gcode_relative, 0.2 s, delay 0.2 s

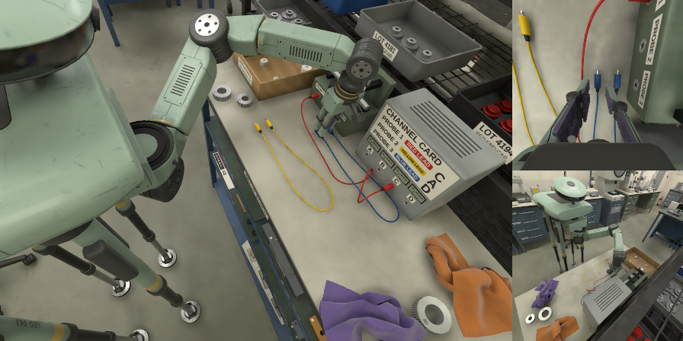R 726 -44 55, 1 13 -99, 100 -9 0, 27. Base. Camera 223 -391 651, 33 44 -84, 85 -52 6

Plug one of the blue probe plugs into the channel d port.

G91 G1 X-0.1 Y-0.9 Z-11.2 A-0.3 B0.4 C0.6 S26.9
